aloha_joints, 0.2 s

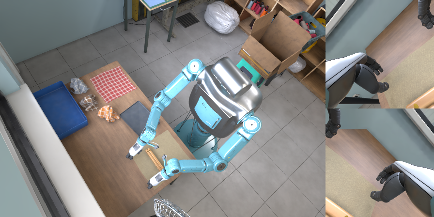R joints 57 6 -43 68 12 -72 39, 654 -85 42, 0 0 -100, 100 -2 0, 36, tips 15 21 124, 21 72 125, 4 72 125. L joints 55 10 -38 71 14 -71 32, 657 125 42, 0 0 -100, -100 2 0, 36, tips 15 -22 124, 21 -72 126, 4 -72 125. Torso joints 256. Base. Camera 948 261 1505, -39 -31 -87, -78 61 13
[0.958, 0.176, -0.668, 1.237, 0.248, -1.242, 0.563, 0.37, 0.015, -0.022, 0.124, 0.021, -0.072, 0.126, 0.004, -0.072, 0.125, 0.997, 0.103, -0.745, 1.180, 0.205, -1.255, 0.680, 0.38, 0.015, 0.021, 0.124, 0.021, 0.072, 0.125, 0.004, 0.072, 0.125, 0.256, 0.000, 0.000, 0.000]

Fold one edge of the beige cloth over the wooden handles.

[0.947, 0.178, -0.670, 1.238, 0.247, -1.240, 0.564, 0.37, 0.015, -0.022, 0.124, 0.021, -0.072, 0.126, 0.004, -0.073, 0.125, 0.983, 0.106, -0.747, 1.186, 0.201, -1.251, 0.684, 0.38, 0.015, 0.021, 0.124, 0.021, 0.072, 0.126, 0.004, 0.072, 0.125, 0.256, 0.000, 0.000, 0.000]
